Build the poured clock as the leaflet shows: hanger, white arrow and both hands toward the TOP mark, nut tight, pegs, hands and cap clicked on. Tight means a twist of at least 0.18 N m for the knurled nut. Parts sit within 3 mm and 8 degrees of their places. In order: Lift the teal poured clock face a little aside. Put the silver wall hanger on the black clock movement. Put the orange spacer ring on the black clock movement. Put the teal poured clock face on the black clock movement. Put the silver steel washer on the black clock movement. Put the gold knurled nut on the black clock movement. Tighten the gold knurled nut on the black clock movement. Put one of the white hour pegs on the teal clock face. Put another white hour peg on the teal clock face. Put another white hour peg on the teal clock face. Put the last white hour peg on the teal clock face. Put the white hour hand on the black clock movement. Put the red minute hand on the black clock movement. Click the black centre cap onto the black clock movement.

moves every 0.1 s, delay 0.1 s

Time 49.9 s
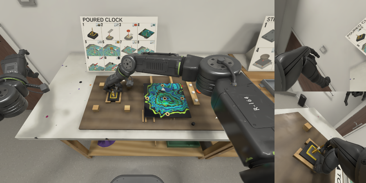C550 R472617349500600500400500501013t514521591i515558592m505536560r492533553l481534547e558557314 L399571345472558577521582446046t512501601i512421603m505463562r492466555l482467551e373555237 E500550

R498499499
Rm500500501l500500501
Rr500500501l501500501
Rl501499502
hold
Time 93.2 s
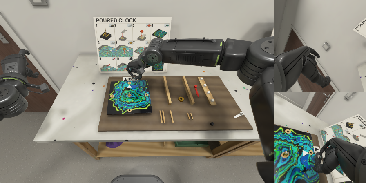C550 R497602359501600501423500563012t514522591i515554592m505538553r492535547l482535543e579543310 L399570345472557577520582446045t513500602i513421603m505463562r492466555l482467551e372555238 E500550

R485503448
R490510463
R495511479
hold
hold
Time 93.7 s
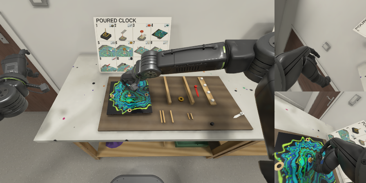C550 R492603343501600501423500563012t514522591i515554592m505538553r492535547l482535543e580539309 L399570345472557577520582446045t513500602i513421603m505463562r492466555l482467551e372555238 E500550

hold
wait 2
R501500498
R502502497
R502504497
R502506498
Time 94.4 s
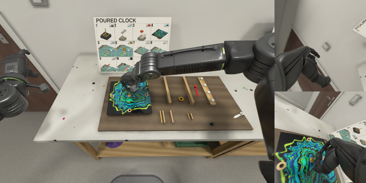C550 R492604342501600500423500563012t514522591i515555592m505538553r492535547l482535543e580540309 L399570345472557577520582446045t513500602i513421603m505463562r492466555l482467551e372555238 E500550

R501507498
R501507499
R501507499t500507497r499501500
R501507499
R501507499
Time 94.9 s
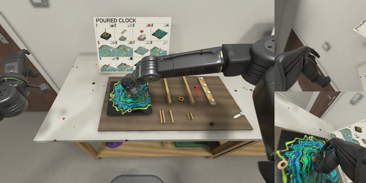C550 R492607341501600500423500563012t514522591i515555592m505538553r492536547l482535543e580542309 L399570345472557577520582446045t513500602i513421603m505463562r492466555l482467551e372555238 E500550

R501507499
R501507499
R501507499
R501506499
R501505499
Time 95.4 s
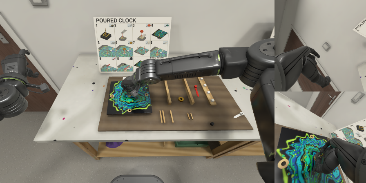C550 R492610341501600500423500563012t514522591i515555592m505538553r491536547l482535543e580544309 L399570345472557577520582446045t513500602i513421603m505463562r492466555l482467551e372555238 E500550

R501504499
R501503499
R501504499499500501500
R501505498497500503500
R501499499500500500500
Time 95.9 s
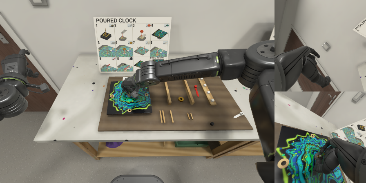C550 R492612342500600500423500563012t514522591i514555592m505538553r491536547l482535543e580545310 L399570345472557577520582446045t513500602i513421603m505463562r492466555l482467551e372555238 E500550

hold
hold
hold
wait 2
R501499499
hold
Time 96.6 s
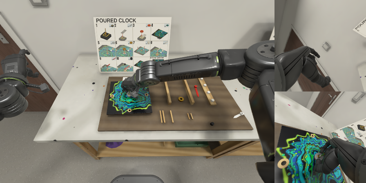C550 R492611342501600500423501563012t514522591i514555592m505538553r491536547l482535543e580545310 L399570345472557577520582446045t513500602i513421603m505463562r492466555l482467551e372555238 E500550

hold
R501498499
hold
R501500500
R500501500
R500503499
R501503499
